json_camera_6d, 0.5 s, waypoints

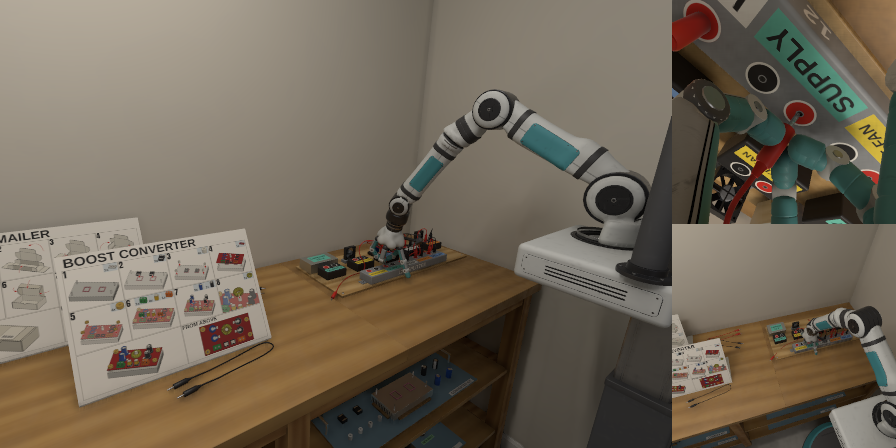R 182 137 1378, -15 83 54, -89 13 -44, 9, tips 0 -13 133, 104 -34 137, 7 8 132, -8 11 133, -102 -33 138. Base. Camera 570, 4 -96 -28
{"arm": {"position": [0.182, 0.137, 1.378], "rotation": [0.431, 0.549, -0.716, -0.889, 0.126, -0.439], "gripper": 0.009, "thumb": [0.000, -0.013, 0.133], "index": [0.104, -0.034, 0.137], "middle": [0.007, 0.008, 0.132], "ring": [-0.008, 0.011, 0.133], "little": [-0.102, -0.033, 0.138]}, "base": [0.000, 0.000, 0.000]}

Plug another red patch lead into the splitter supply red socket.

{"arm": {"position": [0.185, 0.142, 1.375], "rotation": [0.432, 0.542, -0.721, -0.890, 0.128, -0.437], "gripper": 0.005, "thumb": [0.000, -0.012, 0.132], "index": [0.106, -0.034, 0.135], "middle": [0.006, 0.008, 0.131], "ring": [-0.006, 0.009, 0.132], "little": [-0.106, -0.035, 0.135]}, "base": [0.000, 0.000, 0.000]}
